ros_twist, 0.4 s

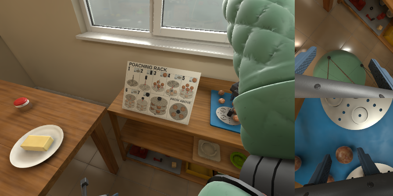R 464 -792 847, 0 -17 -98, -100 -2 0, 54. L 333 94 692, 27 -25 -93, -26 -95 18, 110. Base. Camera 133 -37 1438, 68 -29 -68, -39 -92 0

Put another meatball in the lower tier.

right_twist: {linear: {x: -0.001, y: 0.000, z: -0.025}, angular: {x: 0.00, y: 0.00, z: 0.00}}
right_gripper: {position: 0.054}
left_twist: {linear: {x: 0.000, y: 0.000, z: 0.000}, angular: {x: 0.00, y: 0.00, z: 0.00}}
left_gripper: {position: 0.110}
cmd_vel: {linear: {x: 0.000, y: 0.000}, angular: {z: 0.000}}
